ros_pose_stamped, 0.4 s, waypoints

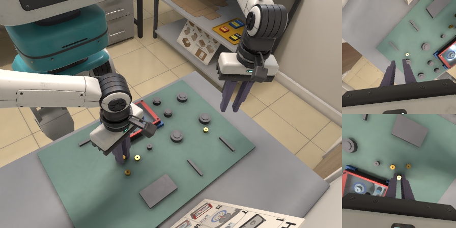R 467 -68 23, 0 0 -100, 20 -98 0, 13. L 578 222 136, 0 0 -100, -63 -78 0, 24. Base. Camera 767 -222 634, -42 46 -78, 66 75 9
right_pose: {position: {x: 0.4668, y: -0.0681, z: 0.0230}, orientation: {x: 0.995, y: 0.103, z: 0.000, w: 0.001}}
right_gripper: {position: 0.0130}
left_pose: {position: {x: 0.5779, y: 0.2220, z: 0.1363}, orientation: {x: 0.943, y: -0.333, z: -0.001, w: 0.002}}
left_gripper: {position: 0.0238}
base: {forward: 0.0000, left: 0.0000, turn_left: 0.000}

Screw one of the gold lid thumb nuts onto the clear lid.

right_pose: {position: {x: 0.4668, y: -0.0681, z: 0.0390}, orientation: {x: 0.995, y: 0.103, z: 0.000, w: 0.000}}
right_gripper: {position: 0.0001}
left_pose: {position: {x: 0.5771, y: 0.2221, z: 0.1356}, orientation: {x: 0.943, y: -0.333, z: -0.001, w: 0.002}}
base: {forward: -0.0005, left: 0.0000, turn_left: 0.000}
